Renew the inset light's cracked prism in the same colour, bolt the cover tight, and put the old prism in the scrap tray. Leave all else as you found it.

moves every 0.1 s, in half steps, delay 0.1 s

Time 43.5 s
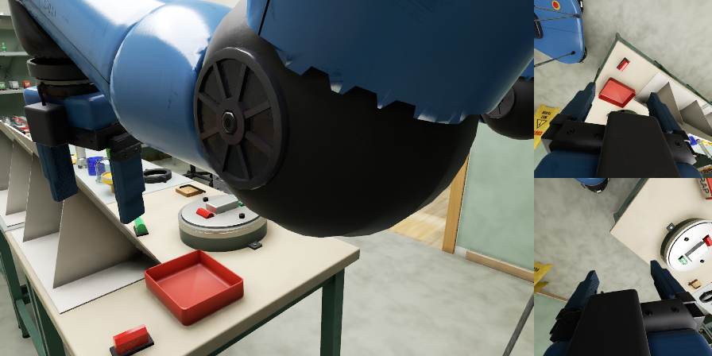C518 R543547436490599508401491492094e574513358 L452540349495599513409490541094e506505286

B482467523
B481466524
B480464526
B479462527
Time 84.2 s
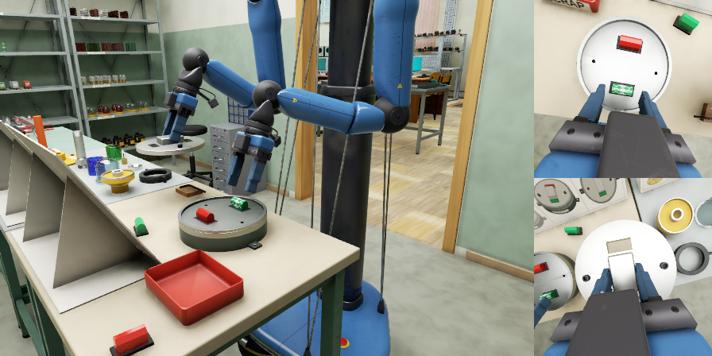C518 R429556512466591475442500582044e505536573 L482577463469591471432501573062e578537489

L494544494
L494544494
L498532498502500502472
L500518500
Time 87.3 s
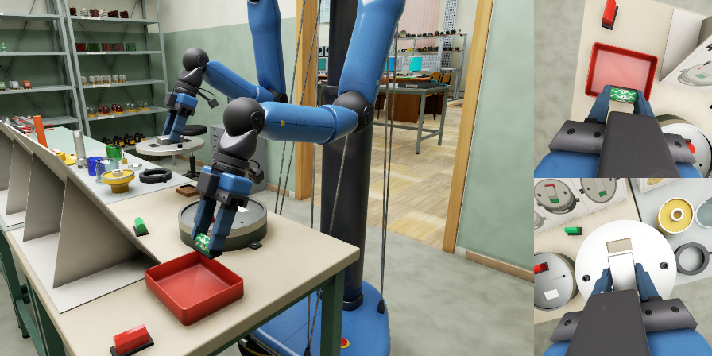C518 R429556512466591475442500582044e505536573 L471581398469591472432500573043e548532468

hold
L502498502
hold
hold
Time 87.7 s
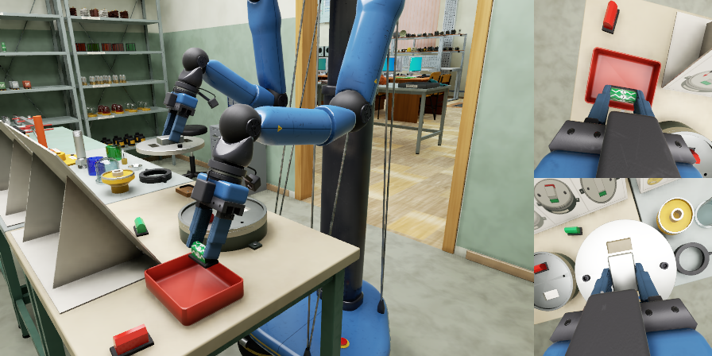C518 R429556512466591475442500582044e505536573 L469582396469591471432500573043e547532467

L496518498500502500500
L492538494
L494544494
L500542498
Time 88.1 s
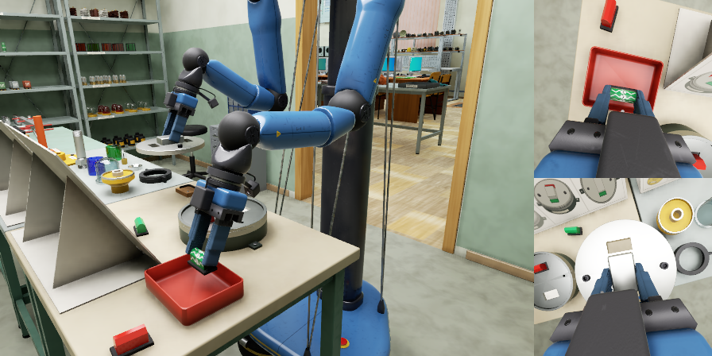C518 R429556512466591475442500582044e505536573 L468588395469591472433500574043e546531465

L502534502
L502522502500500500517
L502510500
L502504500
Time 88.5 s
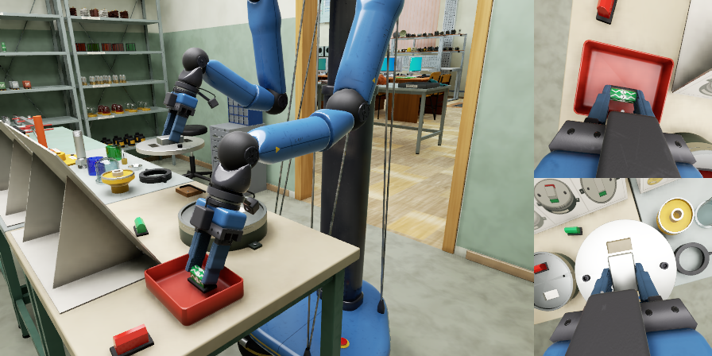C518 R429556512466591475442500582044e505536573 L468595395469591472433500574043e545531465

hold
hold
hold
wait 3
L504478502
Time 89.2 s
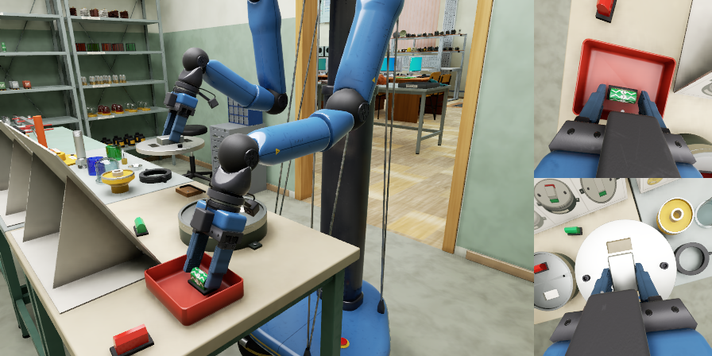C518 R429556512466591475442500582044e505536573 L468595395469591472433500574060e545531465

L506452506
L512428510
L515418521
L516436545500504500500
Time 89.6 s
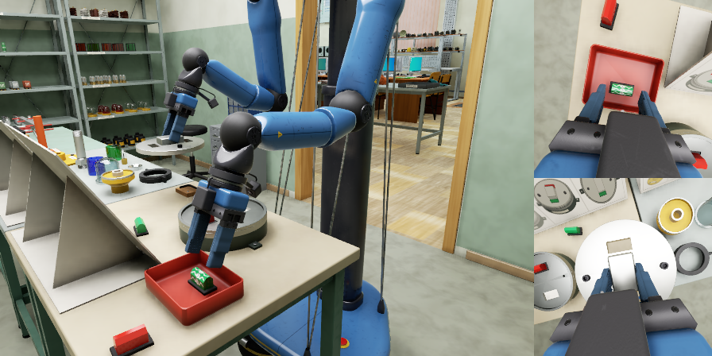C518 R429556512466591475442500582044e505536573 L470581397469591472433500574060e548532468

L511464569500510500503
L485484579500510500500
L453494580500510500500
L435500577500510498500
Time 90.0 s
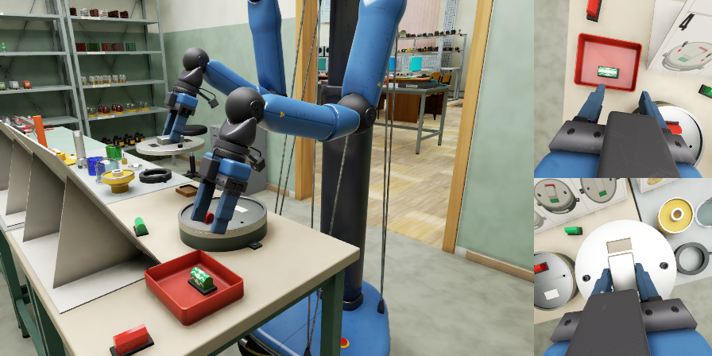C518 R429556512466591475442500582044e505536573 L469576411467590473437500578063e552534474

L429502573502510498500
L427500571502510500500
L427500571500510502500
L429498569500510502500
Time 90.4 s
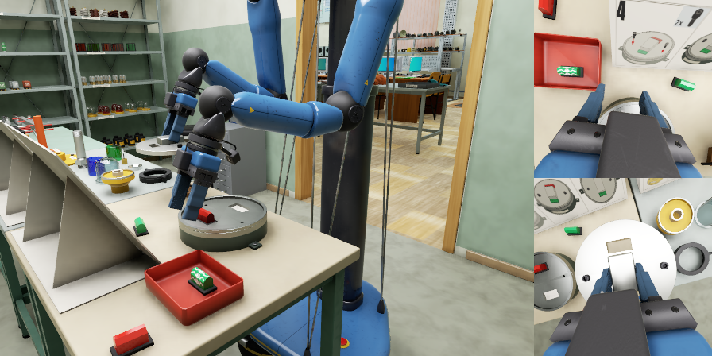C518 R429556512466591476442500582044e505536573 L452577428466591476443500582063e546533476

L429500569500510500500
L429504571502510500500
L429510569502510502500
L433518563500510502500
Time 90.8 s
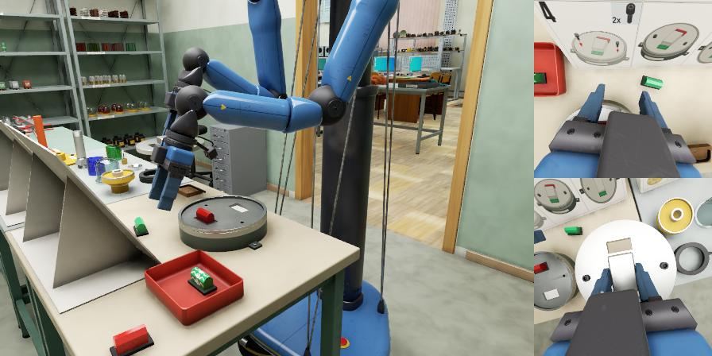C518 R429556512466591475442500582044e505536573 L434578445464591479450500587063e533529478

L442526558500510502500
L458526544500508502500
L473520529
L487512514
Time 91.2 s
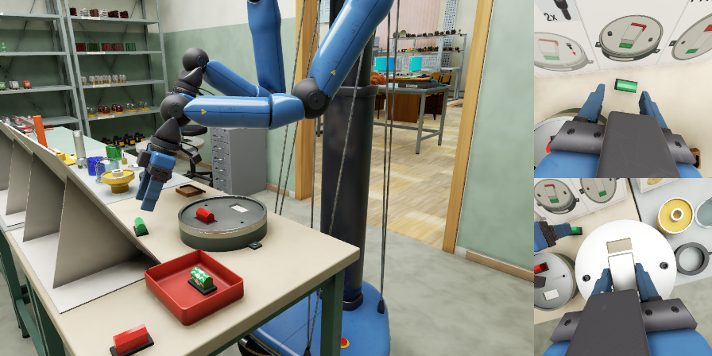C518 R429556512466591475442500582044e505536573 L424584455462591481455500589063e525525480

L498502504
hold
hold
hold
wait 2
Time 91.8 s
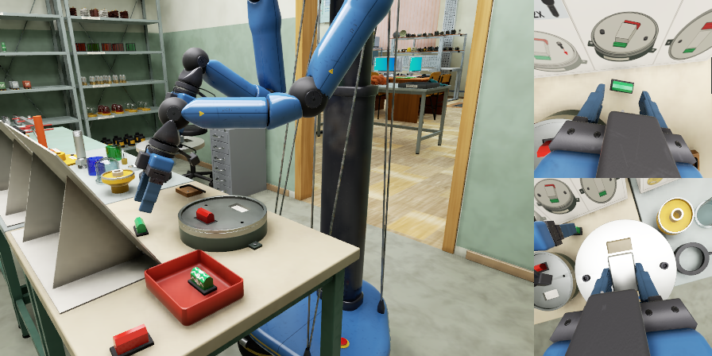C518 R429556512466591475442500582044e505536573 L424584456462591481455500589063e525525480

hold
hold
hold
L502496500
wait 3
L492518496500502500500
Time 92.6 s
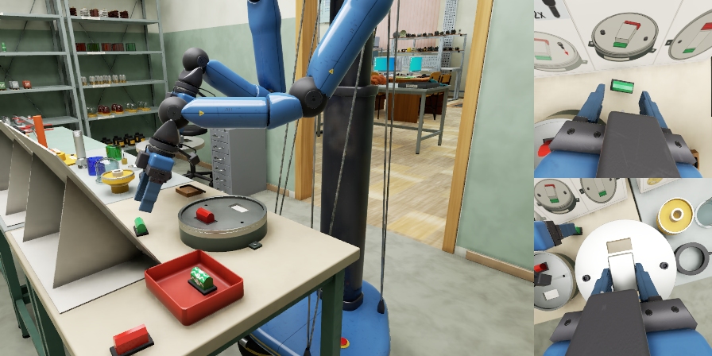C518 R429556512466591475442500582044e505536573 L424584456462591481455500589063e525525480

L484538493
L486540493
L492532496
L496526498
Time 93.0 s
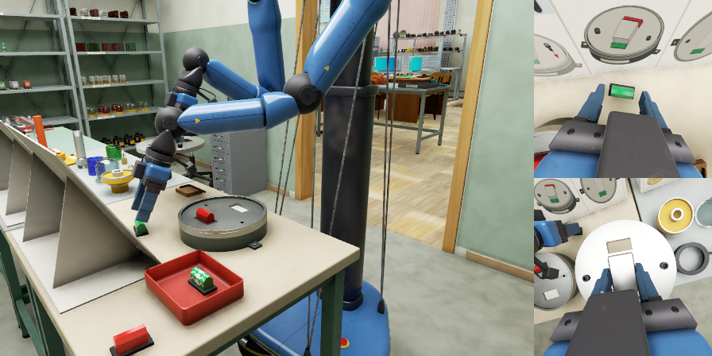C518 R429556512466591475442500582044e505536573 L421591454462591481456500590063e521522479

L500522500500500500471
L502514500
L500506500
hold
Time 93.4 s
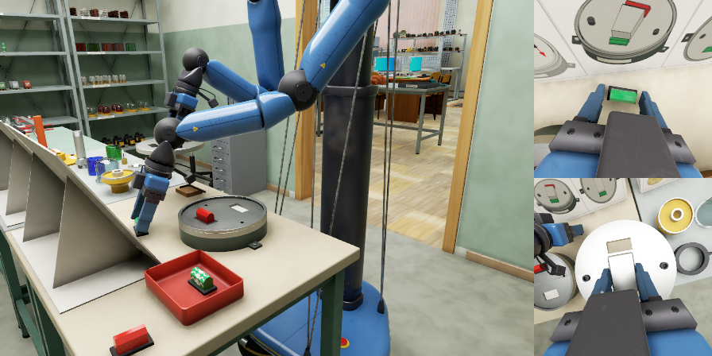C518 R429556512466591475442500582044e505536573 L420596454462591481456500590063e518520479

hold
hold
hold
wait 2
L502472500500496500500
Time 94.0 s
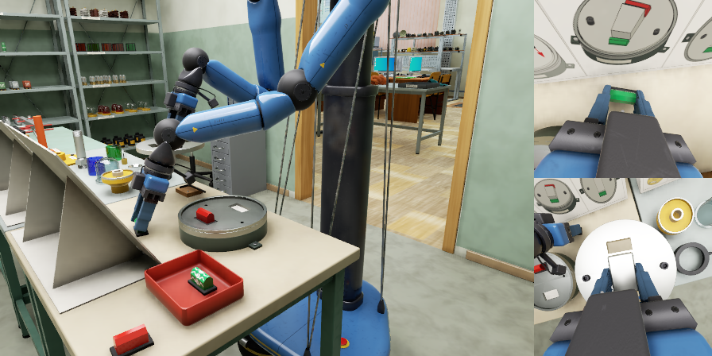C518 R429556512466591475442500582044e505536573 L420596454462591481456500590043e518520479

L504442500500494500500
L514420503500492500500
L532412505500488500500
R504492502 L564432509500486500500
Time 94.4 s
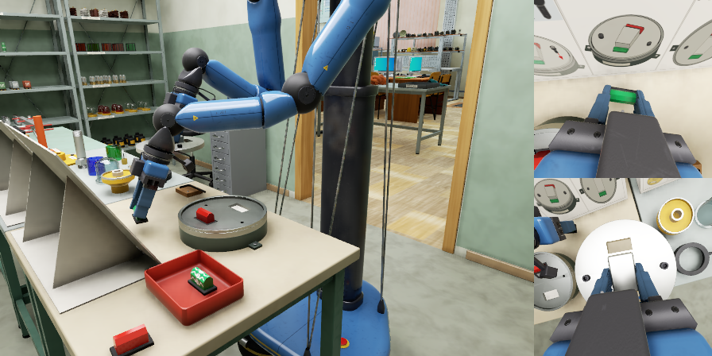C518 R429556512466591475442500582044e505536573 L421586454463591480452500588043e522523480

L594464512502486500500
L608486514500488500500
L612496514500488498500
L612500514500488498500
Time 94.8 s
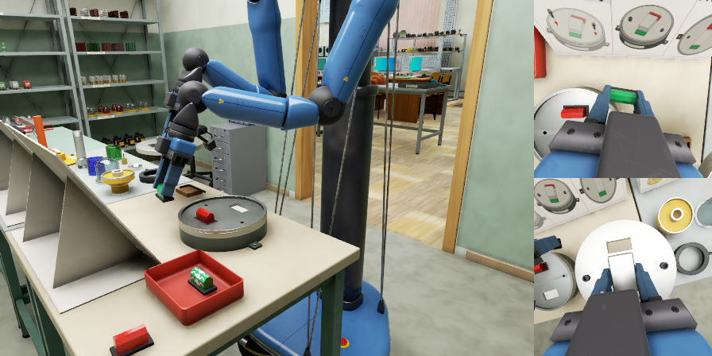C518 R429556512466591475442500582044e505536573 L439575457465591477444499583043e539532483

L612500514500488500500
L612500514500488500500
L608500514500488500500
L592506514500490500500
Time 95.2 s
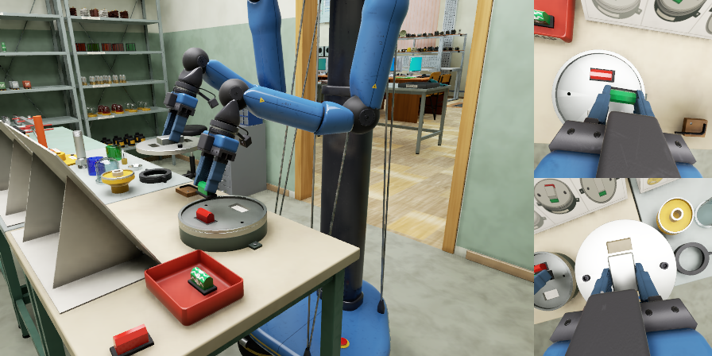C518 R429556512466591475442500582044e505536573 L464575460467591474436499577043e561537487

L570514511500494500500
L544524506500496498500
L524530503
L510520500500498500500
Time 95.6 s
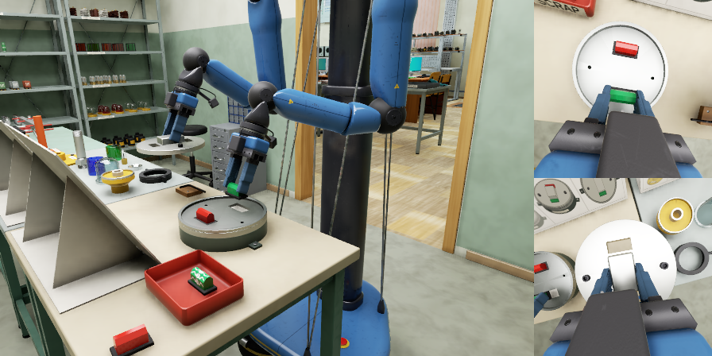C518 R429556512466591475442500582044e505536573 L479578462469591472432499574043e576537489

L504506500
hold
hold
hold
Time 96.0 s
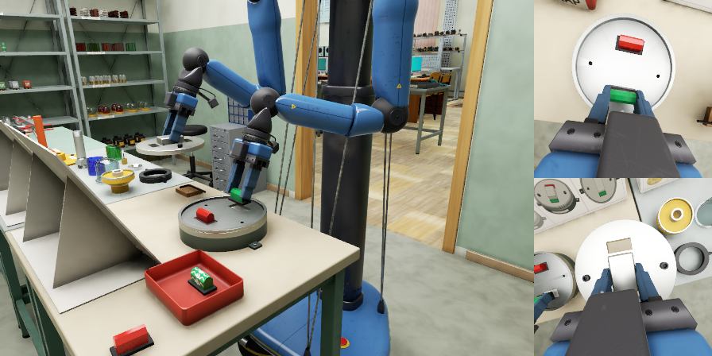C518 R429556512466591475442500582044e505536573 L480581462469591472432499573043e578537489

hold
hold
L500502500490500504500
L500508500480500507500
L502510500478500509500
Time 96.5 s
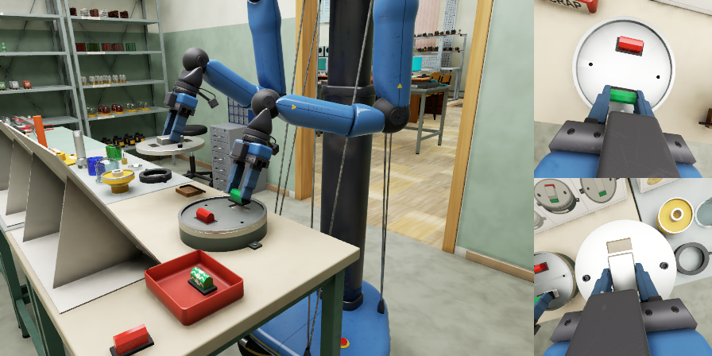C518 R429556512466591475442500582044e505536573 L480581462467589467432502573043e578537489

L502508500480500507500
L502508500
L502510500496500502500
L498506504
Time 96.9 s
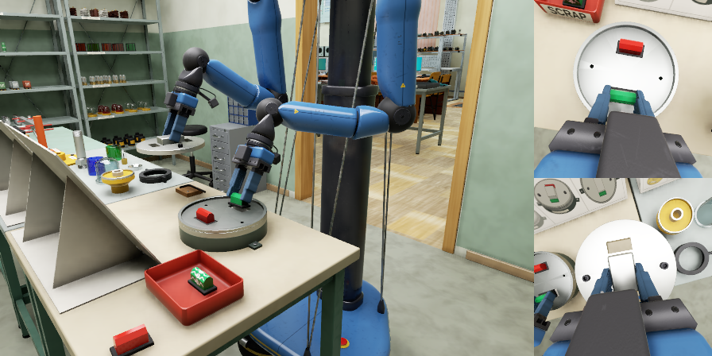C518 R429556512466591475442500582044e505536573 L480584462464583457431508572043e582537489

L496500508
L502500508502500500500
L504500510506502498500
L504502508514502497500
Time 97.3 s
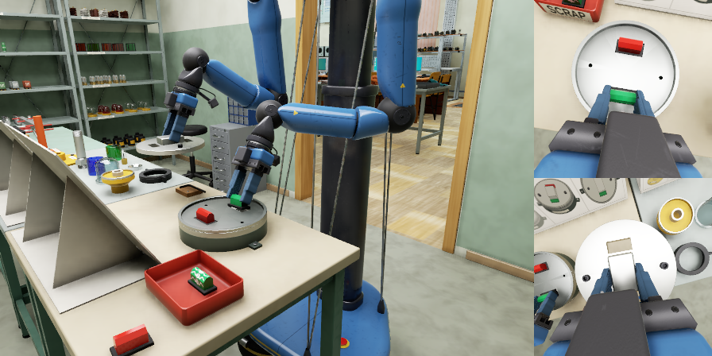C518 R429556512466591476442500582044e505536573 L480585462464583458432508573043e581537488

L500504504520500495500
L500504502520500493500
L500506500520498495500
L500506500
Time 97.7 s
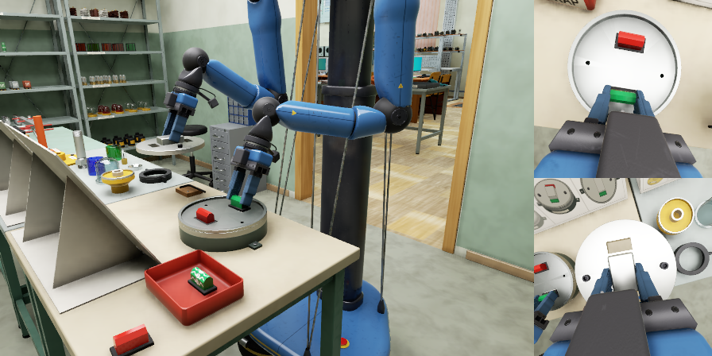C518 R429556512466591476442500582044e505536573 L480586462468589468432502574043e579537489

L502506500
L502504500502500500500
hold
hold
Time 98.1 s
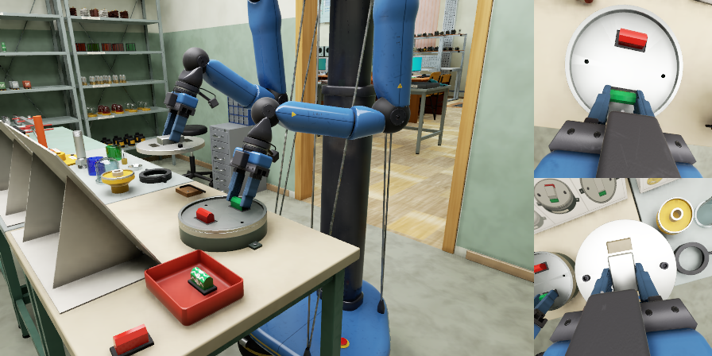C518 R429556512466591475442500582044e505536573 L480587462469591471432500573043e578537489

L500500500500500500519
hold
hold
hold
hold
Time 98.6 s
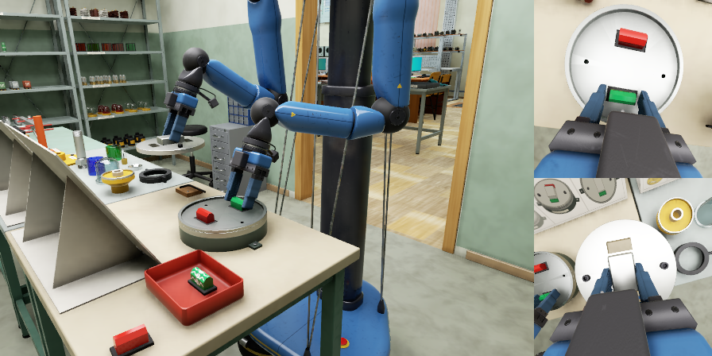C518 R429556512466591475442500582044e505536573 L480587462469591471432500573062e578537489

hold
R504494498
R515498483
R529504463500498502500 L502494500500498500500
R544508444500496502500 L502476500504492502500
